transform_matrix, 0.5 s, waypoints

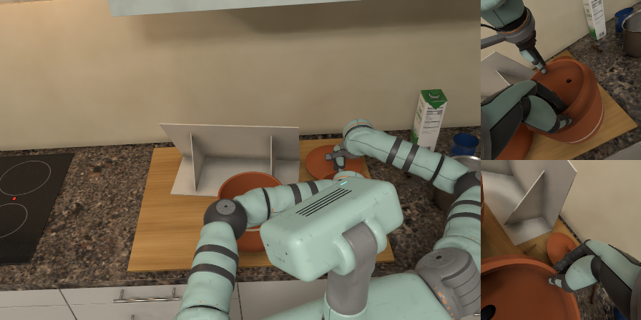R 551 -294 185, -9 6 -99, 97 -21 -11, 3, tips 14 30 105, 19 45 106, 4 46 102. L 395 -257 186, -12 -23 -97, -98 20 7, 3, tips 12 -31 104, 18 -46 105, 2 -47 105. Base. Camera -326 230 1127, 73 -20 -66, -32 -95 -7
right matrix: 0.218 0.971 -0.095 0.551 0.975 -0.213 0.059 -0.294 0.037 -0.105 -0.994 0.185; gripper: 0.003; thumb: 0.014 0.030 0.105; index: 0.019 0.045 0.106; middle: 0.004 0.046 0.102
left matrix: -0.179 -0.976 -0.121 0.395 -0.953 0.202 -0.226 -0.257 0.245 0.075 -0.967 0.186; gripper: 0.003; thumb: 0.012 -0.031 0.104; index: 0.018 -0.046 0.105; middle: 0.002 -0.047 0.105
base: 0.000 0.000 0.000

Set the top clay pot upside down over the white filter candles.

right matrix: 0.201 0.974 -0.107 0.552 0.979 -0.196 0.052 -0.292 0.030 -0.115 -0.993 0.184; gripper: 0.000; thumb: 0.021 0.070 0.080; index: 0.015 0.021 0.094; middle: 0.004 0.041 0.100
left matrix: -0.178 -0.977 -0.120 0.393 -0.952 0.202 -0.228 -0.258 0.247 0.074 -0.966 0.185; gripper: 0.000; thumb: 0.018 -0.065 0.083; index: 0.016 -0.022 0.091; middle: 0.004 -0.033 0.097
base: 0.000 0.000 0.001
